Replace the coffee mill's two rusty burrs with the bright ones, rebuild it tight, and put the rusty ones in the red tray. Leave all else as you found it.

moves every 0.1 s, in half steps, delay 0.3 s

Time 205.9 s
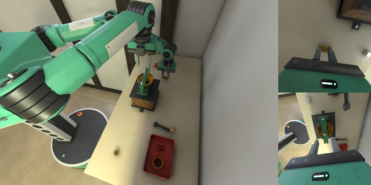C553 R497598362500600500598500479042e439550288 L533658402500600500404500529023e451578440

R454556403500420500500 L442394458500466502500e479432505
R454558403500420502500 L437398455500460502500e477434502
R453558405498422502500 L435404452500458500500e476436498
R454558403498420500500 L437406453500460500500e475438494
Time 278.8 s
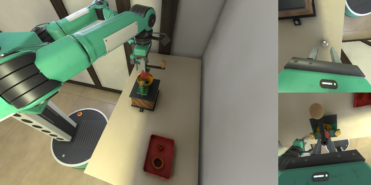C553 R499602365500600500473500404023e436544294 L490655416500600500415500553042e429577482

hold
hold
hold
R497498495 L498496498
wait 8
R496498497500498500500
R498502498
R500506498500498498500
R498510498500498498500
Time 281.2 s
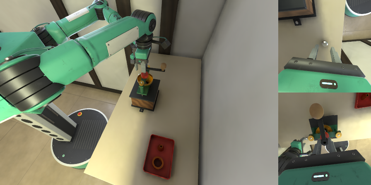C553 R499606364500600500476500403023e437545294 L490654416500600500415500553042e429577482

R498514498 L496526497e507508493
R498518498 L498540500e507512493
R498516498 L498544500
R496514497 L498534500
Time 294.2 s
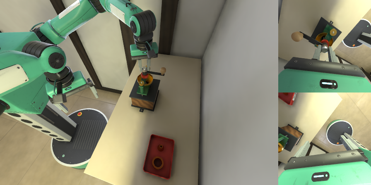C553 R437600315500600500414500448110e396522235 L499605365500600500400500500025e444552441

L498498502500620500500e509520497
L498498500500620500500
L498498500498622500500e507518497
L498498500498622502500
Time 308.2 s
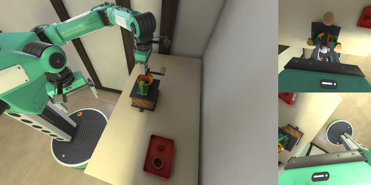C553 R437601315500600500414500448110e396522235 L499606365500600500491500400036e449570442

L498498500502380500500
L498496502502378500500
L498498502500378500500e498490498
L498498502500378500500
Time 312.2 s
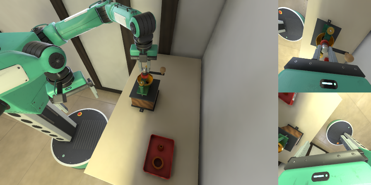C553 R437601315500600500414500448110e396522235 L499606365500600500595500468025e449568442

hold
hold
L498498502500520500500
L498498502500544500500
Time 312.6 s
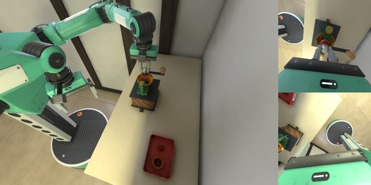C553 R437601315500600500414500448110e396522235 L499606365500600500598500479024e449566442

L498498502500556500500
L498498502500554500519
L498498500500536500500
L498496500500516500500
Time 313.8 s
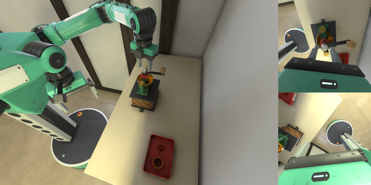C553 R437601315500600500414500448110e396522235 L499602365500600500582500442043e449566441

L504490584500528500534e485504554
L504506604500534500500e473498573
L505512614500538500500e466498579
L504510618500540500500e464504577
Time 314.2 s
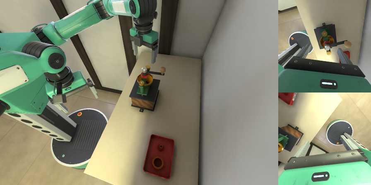C553 R437600315500600500414500448110e396523235 L499592374500600500575500434104e447562445

L504510618500540500500e465516573
L504512618500540500500e466520567
L503512612500538500500e468522559
L504510608500536500500e469518551
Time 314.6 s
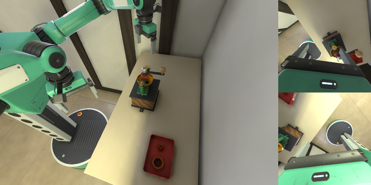C553 R437600315500600500414500448110e396522235 L501595399500600500553500415109e440562462

L503508592500532500500
L502506571500524500500
L502504547500516500500
L500502526500510500500
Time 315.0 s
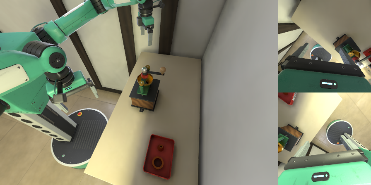C553 R437600315500600500414500448110e396523235 L502598423500600500528500404109e432566476

L498500512
hold
hold
hold
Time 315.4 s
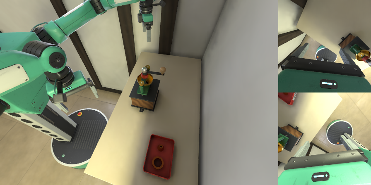C553 R437600315500600500414500448110e396523235 L503599432500600500517500402109e428569481

hold
hold
L497498495
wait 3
L498496500
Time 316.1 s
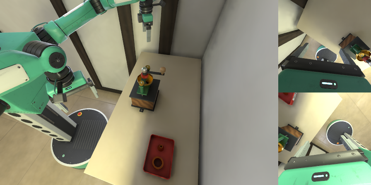C553 R437600316500600500414500448110e396522235 L503599432500600500518500402109e428569482

hold
hold
hold
hold
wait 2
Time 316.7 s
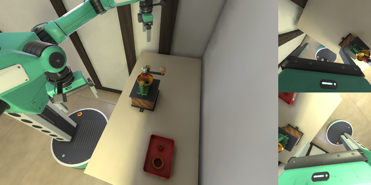C553 R437600315500600500414500448110e396522235 L503599432500600500518500402109e428569481

hold
hold
hold
hold
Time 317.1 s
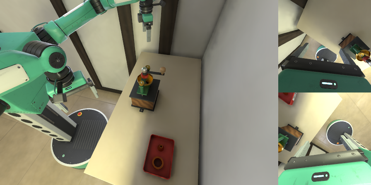C553 R437600315500600500414500448110e396522235 L503599432500600500518500402109e428569481

hold
hold
hold
hold
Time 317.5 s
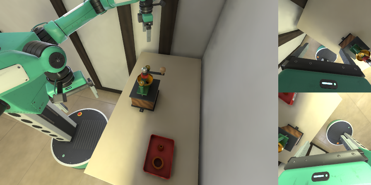C553 R437600315500600500414500448110e396522235 L503599432500600500518500402109e428569481

done
